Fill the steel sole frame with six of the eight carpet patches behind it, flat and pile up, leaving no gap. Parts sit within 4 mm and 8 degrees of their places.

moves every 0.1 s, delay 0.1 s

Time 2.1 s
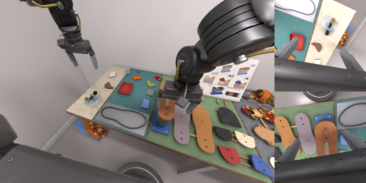C545 R540581305500600500402500522110e592482278 L434564360500600500402500522110e402490307

hold
R500497500 L500497500
R500490500e500491500 L500490500e500491500
R500482500e500482500 L500482500e500482500
R500479500e500478502 L500479499e499478501
R500483499e500482502 L500483499e499482501
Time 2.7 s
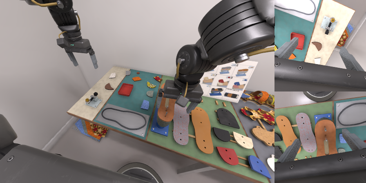C545 R540581305500600500402500522110e592483278 L434563361500600500402500521110e402491307

R500491499e500490501 L500491500e499490500
hold
hold
hold
hold
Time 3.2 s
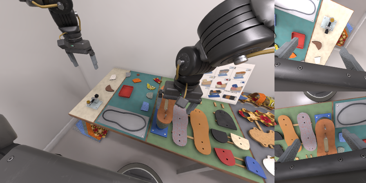C545 R540581305500600500402500522110e592482278 L434564360500600500402500522110e401490307

hold
B502500500
B512500500
B527500500
B542500500
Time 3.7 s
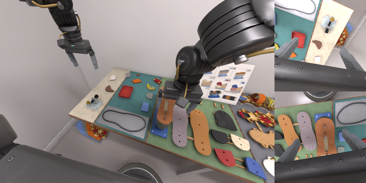C545 R540581305500600501402500522110e592482281 L434563361500600501402500522110e402490309

B553500500
B559500500
B560500500
B556500500
B546500500
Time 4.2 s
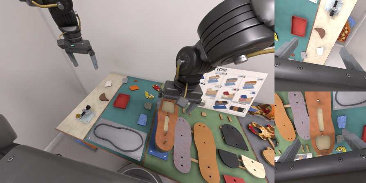C545 R540581305500600500402500522110e592482278 L434564360500600500402500522110e401490306

B534500500
B518500500
B506500494
R499498496 B500500480
L501497496 B499500462
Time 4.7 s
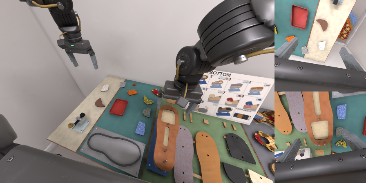C545 R540581305500600500402500522110e592482279 L434564361500600500402500521110e402490307

R503500500 B499500446
B500500435
L503501502 B500500430
B500500432
B500500438
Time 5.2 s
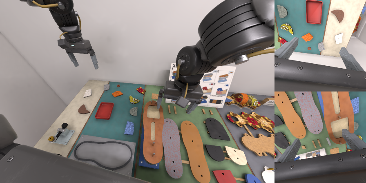C545 R541581305500600500402500522110e592482278 L435564361500600500402500522110e402490307

B500500452
B500500468
L498500500 B500500486
R497500500 L496500499
hold
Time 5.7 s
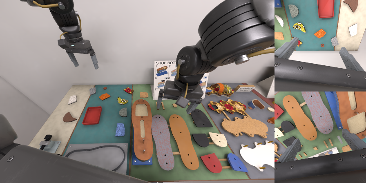C545 R540581305500600500402500522110e591482278 L434563360500600500402500522110e401490307

hold
R501500500
hold
hold
hold
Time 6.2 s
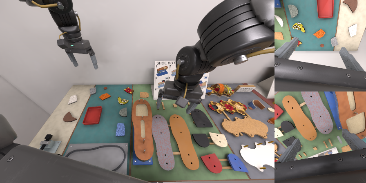C545 R540581305500600500402500522110e591482279 L434564360500600500402500522110e401490307

hold
R500498500 L500498500
R500495500e500495500 L501495500e500495500
R500489500e500489500 L501489500e500489500
R500484500e500483501 L500484499e499483500
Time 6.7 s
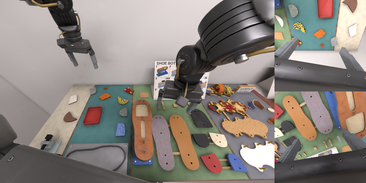C545 R540581305500600500402500522110e592482278 L434563360500600500402500522110e401489307

R500479499e500479500 L499479499e499479500
R500475499e500476499 L499474500e500476499
R500471500e501474497 L500471500e502474499
R500473500e501476498 L501473500e502475499
R501476500e500477499 L501476500e501477500
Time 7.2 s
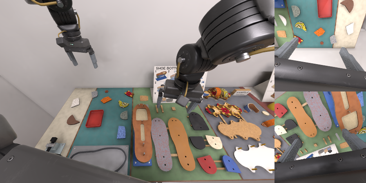C545 R540580305500600500402500522110e592481278 L434562361500600500402500521110e402489307

R501479500e500479500 L500479500e500479500
R500478500e500478500 L499478500e500478500
R499479500e500478501 L499479500e499478500
R500478500e500477501 L500478499e499478500
R500477500e500477500 L501477499e500477500
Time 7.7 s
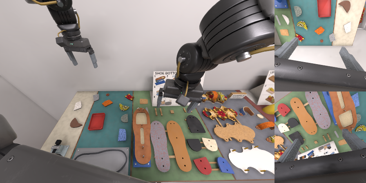C545 R540580305500600500402500522110e592483278 L434562361500600500402500521110e402490306

R500476500e500477499 L501476500e501477500
R500478499e500478500 L500477500e500478500
R500478499e500478500 L500478500e500479500
R500478500e500478500 L500479500e500478500
R500477501e500477500 L500478500e500477500
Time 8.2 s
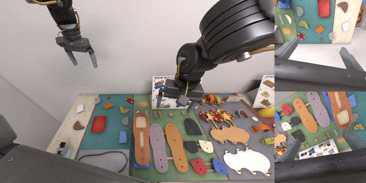C545 R540579305500600500402500522110e592481277 L434562361500600500402500522110e402489307

R501479500e500478501 L500478499e499478500
R501479499e500478501 L500478500e499479500
R500477499e500477500 L500477500e500477500
R500477500e500477500 L500477500e500477500
R500477500e500478500 L500477500e500477500
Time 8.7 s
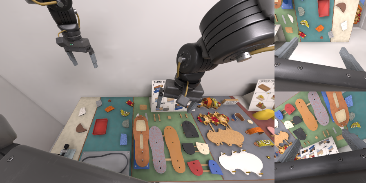C545 R540580305500600500402500522110e592482278 L434562360500600500402500521110e402490307

R500480500e500479501 L500480500e499479501
R500484500e499481503 L500484500e498481501
R500490500e499486503 L500489500e498486501
R500494500e500493502 L500494500
hold
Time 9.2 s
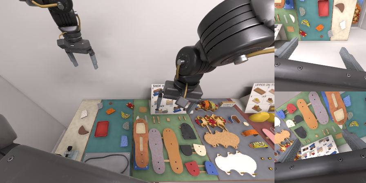C545 R540582305500600500402500522110e592482279 L434564361500600500402500522110e401490307

hold
hold
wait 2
B500500497
B500500484
B500500466
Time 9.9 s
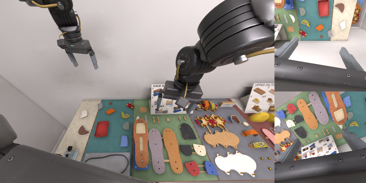C545 R540581305500600500402500522110e592482278 L434564361500600500402500521110e402490308

L503500500 B500500454
L505499500 B500500456
B500500469
hold
L495500499
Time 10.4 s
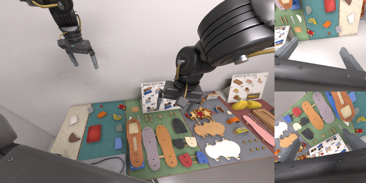C545 R540582305500600500402500522110e590482278 L434563361499600500402499522110e400490307

hold
hold
hold
hold
hold
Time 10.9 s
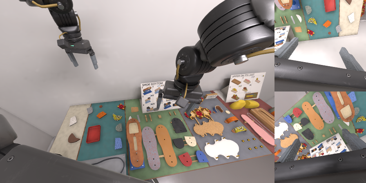C545 R541581305500600500402500522110e592482279 L434564361500600500402500521110e402490307

hold
hold
hold
L493510499500506500500
L487520499500512500500
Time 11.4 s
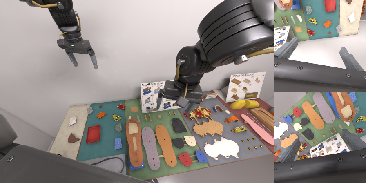C545 R540581305500600500402500522110e592482279 L434564361500600500402500522110e402490307

L479532498500519500500
L472541498500524500500
L465550497500529500500
L461556497500533500500e464538502
L460558496500534500500e462546502
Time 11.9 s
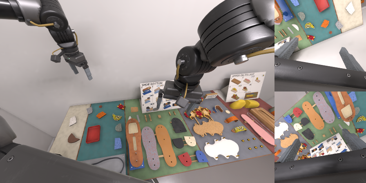C545 R540581305500600500402500522110e592482279 L423581360500600500416500554110e390499308

L461557496500534500500e464549500
L461557497500534500500e468547497
L461557497501535500500e471547495
L461558496501535500500e474549494
L461558496501534500500e477548492
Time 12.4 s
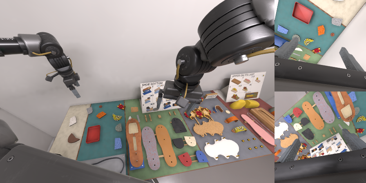C545 R540581305500600500402500522110e592482279 L401613358500600500468500595110e371528307

L460558496500534500500e482544492
L460557497501535501500e485544492
L461557497501535500500e488542492
L461558497501534500500e492537494
L461558497501535500500e497533498
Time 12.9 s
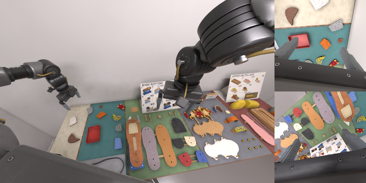C545 R540582305500600500402500522110e592482279 L383640356500600499521501598110e365546304

L461556498501535500500e502529501
L462556498501534500500e506528507
L464555498501532500500e509530508
L469548498501529500500
L473540499501525500500
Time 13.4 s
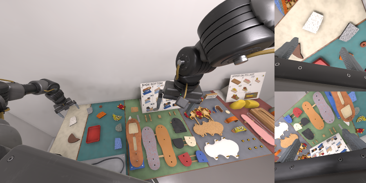C545 R540581305500600500402500522110e592482278 L361671354500600499576500565110e367564307

L481530500501519500500e511525506
L487521500501513500500
L494511500501507500500
hold
L501500501
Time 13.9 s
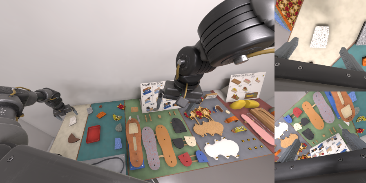C545 R540581305500600500402500522110e592482279 L353683353500600500590500544110e371572309

hold
hold
L501510500500500500460
L501521500500500500460
L501530500500500501460
L501531500500500501472
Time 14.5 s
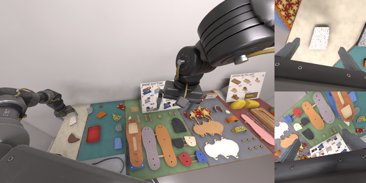C545 R540581305500600500402500522110e592482279 L353689354500600500590500544088e375579311

L501525500
L500517500501500500500
L500508500
hold
hold
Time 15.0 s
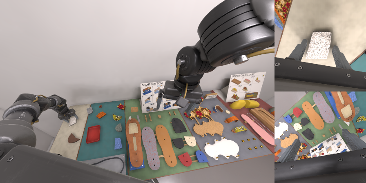C545 R540581305500600500402500522110e592482279 L354699354500600500590500544067e379586312

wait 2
L500500500500500500460
L500499500500500500460
L500499499500500500460
hold
L500500500500500500460
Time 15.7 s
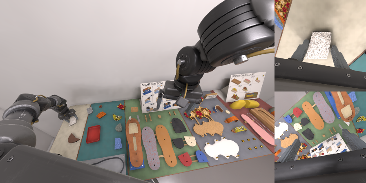C545 R540581305500600500402500522110e592482279 L353698354500600500590500544054e379586311

L500500500500500500490
L500500500500500500490
L500500500500500500490
hold
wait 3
L502490498
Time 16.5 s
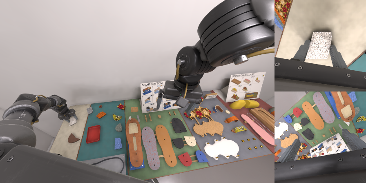C545 R540581305500600500402500522110e592482279 L353698354500600500590500544053e379586312

L505481496500498500500
L515478487500494500500
L529481476499490500500
L540487467500487500500
L546494464500486499500
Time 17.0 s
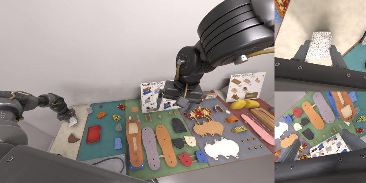C545 R540581305500600500402500522110e592482279 L364690345499600500584501555053e367573304

L548499462500485499500
L548500462499484499500
L548500462499484499500e494498492
L547500463500485499500e498500497
L548500462500485500500
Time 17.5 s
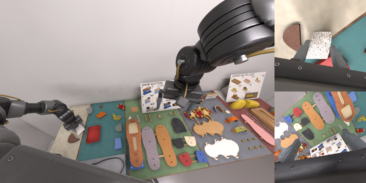C545 R540581305500600500402500522110e592482278 L388689326499600500566500575053e362571297

L548500461500485500500
L548501461500484499500
L547501462499484499500
L548500462499485499500
L548500462499485500500
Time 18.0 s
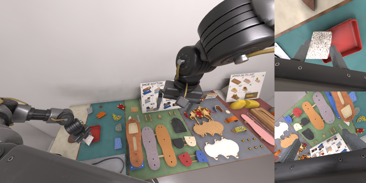C545 R540581305500600500402500522110e592482279 L412689307500600500543500590053e365578300

L548500462500484500500e524524520
L547500463500484500500e531527523
L546500462500485500500e538531524
L547501462499485500500
L547501463499485500500
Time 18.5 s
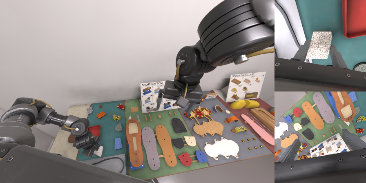C545 R540581305500600500402500522110e592482279 L435690288500600500517500598053e382593311

L545502465500485500500
L539505469500487500500
L532508474500489500500
L521510483500493501500
L511510490500496501500e523513500
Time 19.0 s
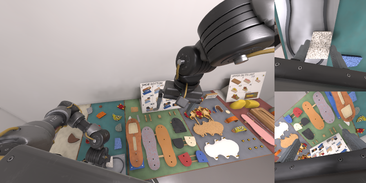C545 R540581305500600500402500522110e591482279 L453692274500600500497500600053e410609318

L504507496e508505499
L501503499
hold
hold
L500499500500499500500
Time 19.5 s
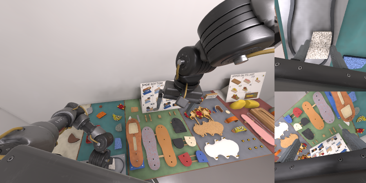C545 R540581305500600500402500522110e592482279 L455694273499600500496500600053e413611317

hold
L500500500
L500500499
hold
L499502498
L499507499
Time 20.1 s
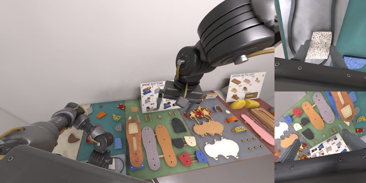C545 R540581305500600500402500522110e592482279 L455694272499600500495500600053e413611317

L499508500500500499500
L500505502
L500502502
hold
L500500500500500500510
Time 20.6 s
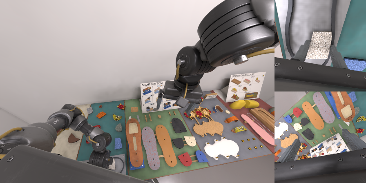C545 R540581305500600500402500522110e592482279 L455697273500600500495500600053e409611315

L500500500500500500508
hold
hold
hold
hold
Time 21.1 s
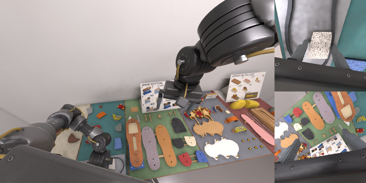C545 R540581305500600500402500522110e592482279 L454697273500600500495500600061e408611315

hold
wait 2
L501490502
L503481506
L509480520
L515486535500499501529
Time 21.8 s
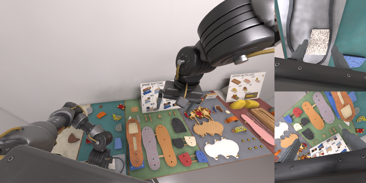C545 R540581305500600500402500522110e592482279 L455692274501600500495500600061e411610318

L519492548500498501500e508474521
L521497552500498500500e506475518
L520501549500498500500
L518504542500498500500
L513507531
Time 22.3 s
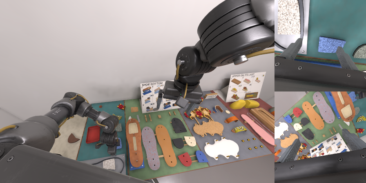C545 R540581305500600500402500522110e592482279 L465690300500600500492500600090e416598327

L508509520
L504506511
hold
L500500500
hold
hold
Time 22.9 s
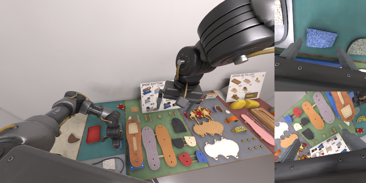C545 R540581305500600500402500522110e592482279 L468693305500600500491500600090e416598328

L500506499
L499511499
L499512499
L500510501
L500507500
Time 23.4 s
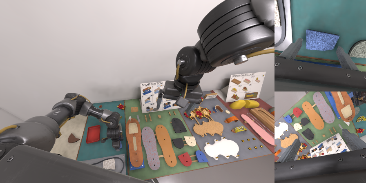C545 R540581305500600500402500522110e592482279 L467697305500600500491500600090e416600326

L500505500
hold
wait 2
L500500500500500500460
L500500500500500500460
L500500500500500500460
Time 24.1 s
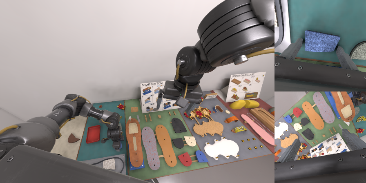C545 R540581305500600500402500522110e592482279 L467699305500600500491500600090e416601325

hold
L500500500500500500460
L500500500500500500490
L500499500500500500490
L500499500500500500490
hold
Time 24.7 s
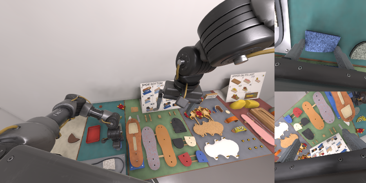C545 R540581305500600500402500522110e592482279 L467698305500600500491500600077e416601326

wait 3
L499490497500502500500
L498480492500507500500
L495477479500521500500
L492482465499535500500e508495505
L490490456499545501500
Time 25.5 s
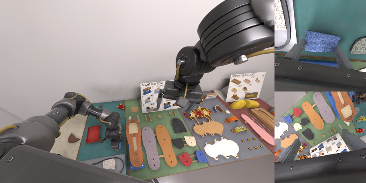C545 R540582305500600500402500522110e592482279 L466691299500600500511500599077e416598327

L489495452498549501500
L489499450498551501500
L488500451497550502500
L488501451497550502500e536522492
L489501453497548501500e547518494
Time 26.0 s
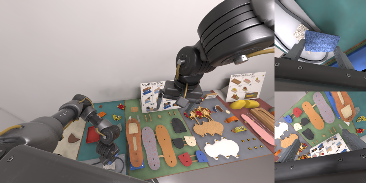C545 R540581305500600500402500522110e592482279 L461689278498600498578503563077e424604326

L490504457497543501500e545519492
L492506466497535501500e534519487
L494508476498525500500e517517486
L496509484499516500500e506514489
L498506492499508500500e499507494
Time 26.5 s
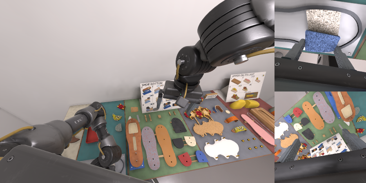C545 R540581305500600500402500522110e591482279 L456692258495600496600505496077e442615319

Le498502498
L500500500
hold
hold
L500501500
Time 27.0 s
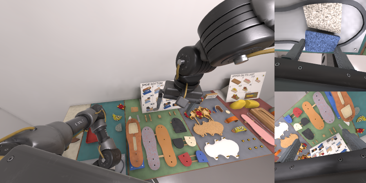C545 R540581305500600500402500522110e592482279 L456693256494600495600505492077e441616318

L500503501
L500506502
L500508503
L500506502
L500503501501501499500
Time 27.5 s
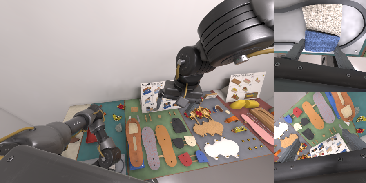C545 R540581305500600500402500522110e592482279 L456696257494600495600506492077e437616318

L501503500502501496500
L501504500504500494500e476506490
L500502500504500496500e478508490
L499500499502500498500
hold
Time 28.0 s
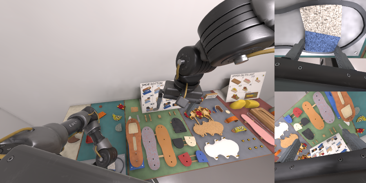C545 R540581305500600500402500522110e592482279 L456697258499600500600500491077e430618315

L500500499500500500510
L501500500500500500508
hold
hold
hold
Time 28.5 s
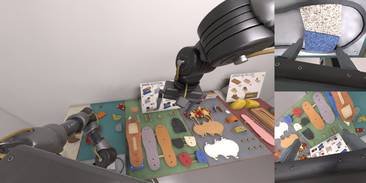C545 R540582305500600500402500522110e592482279 L456697257500600500600500491085e429619315

hold
hold
L500490502
L500480508e527491513
L500479525e504476522
